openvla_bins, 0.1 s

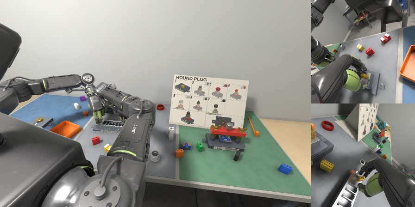R -150 104 811, -2 85 52, 100 5 -5, 23, tips 13 28 123, 25 65 124, 5 67 125, -10 41 59, -22 41 53. L -326 89 829, -2 85 53, -58 -44 69, 24, tips 17 -28 124, 24 -68 126, 5 -66 125, -10 -42 59, -22 -41 54. Base. Camera 1463, 2 -85 -52

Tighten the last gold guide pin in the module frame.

128 128 128 128 128 128 62 128 128 128 128 126 128 128 128 128 128 128 128 128 128 128 128 128 128 128 128 128 64 128 128 128 128 129 128 129 131 128 128 128 128 128 128 128 128 128 128
